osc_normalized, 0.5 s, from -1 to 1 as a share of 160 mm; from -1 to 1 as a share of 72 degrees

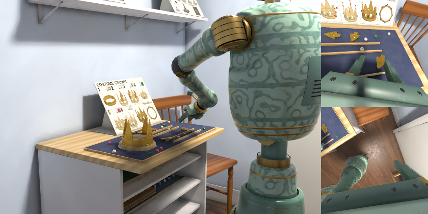R 351 -449 369, 0 0 -100, 0 -100 0, 110. L 550 -70 78, 78 -4 -62, -5 -100 0, 56. Base. Camera -670 1189 438, 74 -66 -17, -66 -75 0

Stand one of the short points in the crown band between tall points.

[0.000, 0.002, 0.001, 0.000, 0.000, 0.000, -1.00, 0.000, 0.000, 0.000, 0.000, 0.000, 0.000, -0.01, 0.210, 0.509, -0.143]
